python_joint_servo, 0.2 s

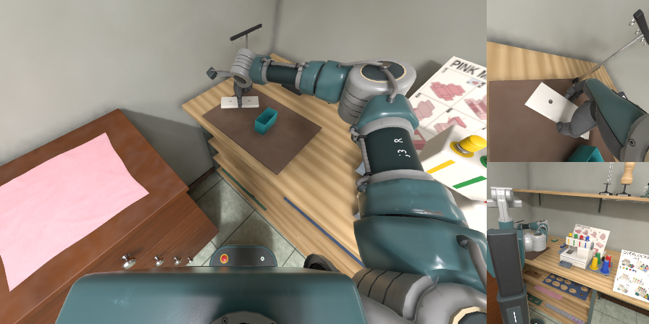R joints 92 17 -103 71 61 -57 64, 706 14 85, 2 1 -100, 100 4 2, 51, tips 15 12 125, 23 78 125, 6 78 125, -10 43 56, -22 42 51. Torso joints 634. Base. Head 0 59. Camera 123 -2 539, 51 0 -86, 0 -100 0
arm.servo_j([1.603, 0.295, -1.799, 1.240, 1.067, -1.000, 1.124])
arm.gripper.move(0.051)
arm.move_thumb(0.015, 0.012, 0.125)
arm.move_index(0.023, 0.078, 0.125)
arm.move_middle(0.006, 0.078, 0.125)
arm.move_ring(-0.010, 0.043, 0.056)
arm.move_little(-0.022, 0.042, 0.051)
torso.move(0.634)
base.move(0.000, 0.000, 0.000)
head.move(-0.001, 1.027)

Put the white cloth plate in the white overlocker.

arm.servo_j([1.651, 0.273, -1.831, 1.236, 1.074, -1.099, 1.271])
arm.gripper.move(0.036)
arm.move_thumb(0.016, 0.031, 0.122)
arm.move_index(0.023, 0.068, 0.124)
arm.move_middle(0.006, 0.068, 0.123)
torso.move(0.632)
